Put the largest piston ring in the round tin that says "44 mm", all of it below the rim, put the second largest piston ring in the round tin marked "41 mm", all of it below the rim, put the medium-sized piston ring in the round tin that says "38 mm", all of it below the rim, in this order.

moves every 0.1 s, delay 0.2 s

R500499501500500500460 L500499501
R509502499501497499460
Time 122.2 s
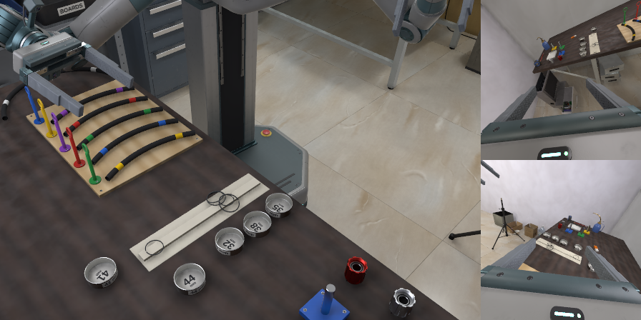C542 R437620427582530451452489413128e382649529 L605612479468547418420533550128e638652578

R524507496504492498460
R539512492506486498460
R550516490507482498460
R555516491508479499462
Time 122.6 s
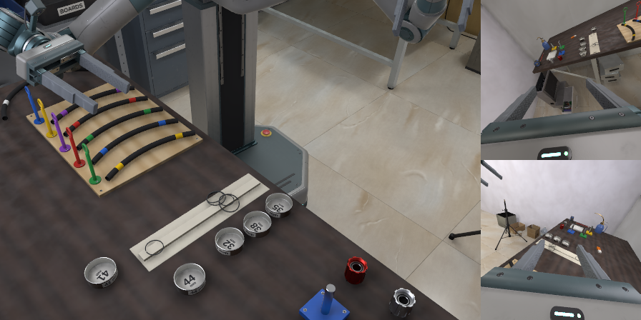C542 R439621426584530454455490411083e382649527 L605612479468547418420533550128e638652578

R558516492507478501500 L500499502
R559514494506477503500
R559513496505477506500
R558512498504477508500
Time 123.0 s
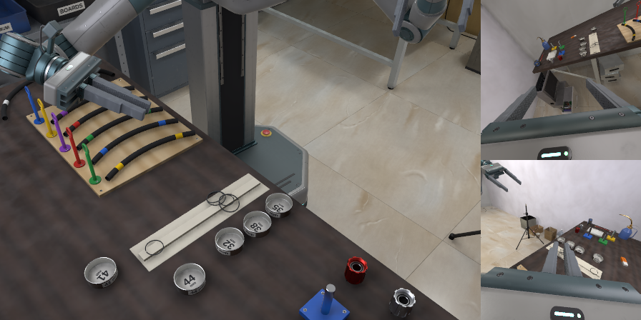C542 R458627422592532478477499403015e382646513 L605612479468547418420533550128e638652577

R556512499503478511500
R553511500502479513500
R549511500500480515500
R545511501498481516500
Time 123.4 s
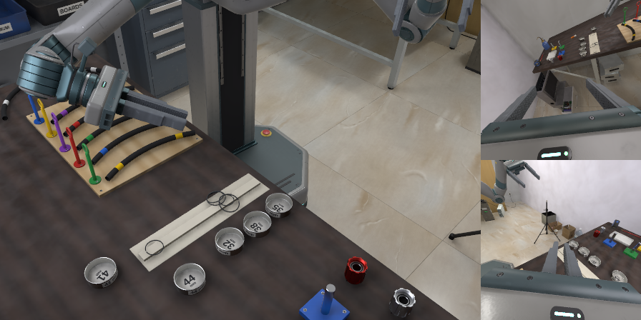C542 R476632421592540503502503400015e383637494 L605612479468547418420533550128e638652578

R540511501497483517500
R533510501496486516500
R524508500496489514500e510440460
R517507500496492512500e511453469
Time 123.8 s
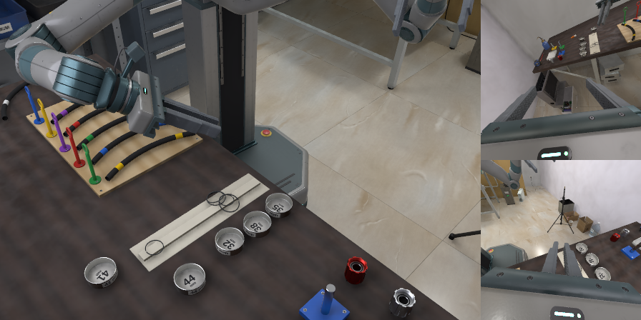C542 R491635421581555521523505403015e386621475 L605612479468547418420533550128e638652578

R513506500497494511500e514473475
R512506500496495512500
R513507499496494513500
R514508498494494516500e538525473
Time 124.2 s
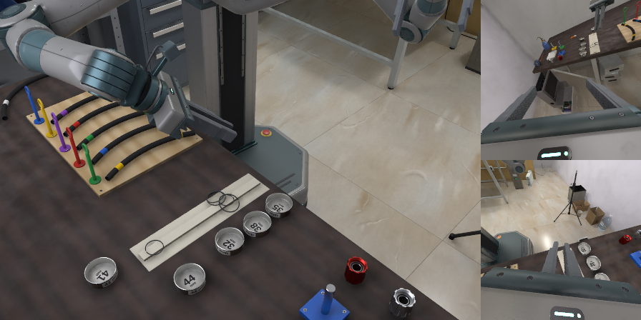C542 R497638421570566527531505405015e389605463 L605612479468547418420533550128e638652578

R515509496493494518500e545527470
R515510494492494521500
R512510492491495523500
R509510491490497524500
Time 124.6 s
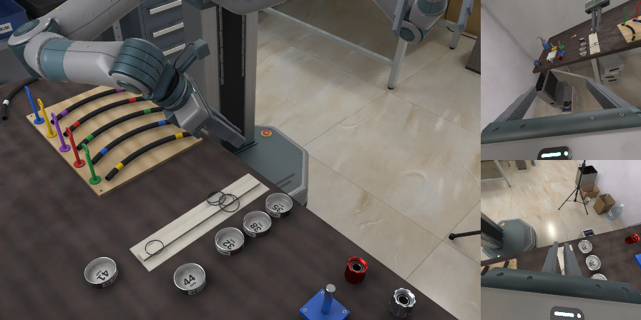C542 R501641420556578527537506407015e399610456 L605612479468547418420533550128e638652578

R505510490490499524500e542501474
R502509489489500524500e537492476
R498510488489501523500e532488479
R495511488489502523500e528484481
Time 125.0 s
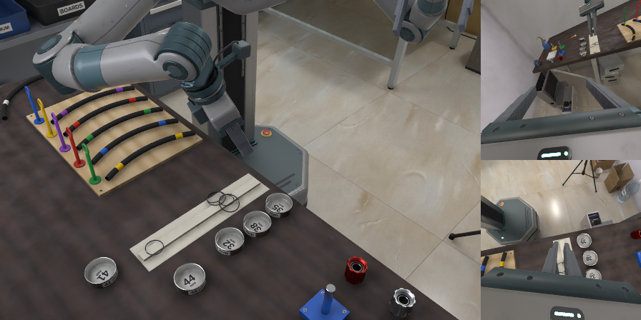C542 R503645417536591522539507408015e413613447 L605612479468547418420533550128e638652578

R491515487489504523500e525486484
R487519487490506523500e521488487
R484525487490507521500e516488490
R482531489491507519500e512488492
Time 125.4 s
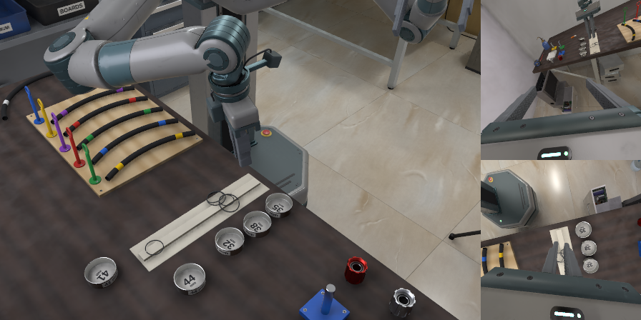C542 R502649412509599509535505406015e422609441 L605612479468547418420533550128e638652578

R483534492493505515500e505493496
R486532495495503510500
R491523497497502505500
R496513499
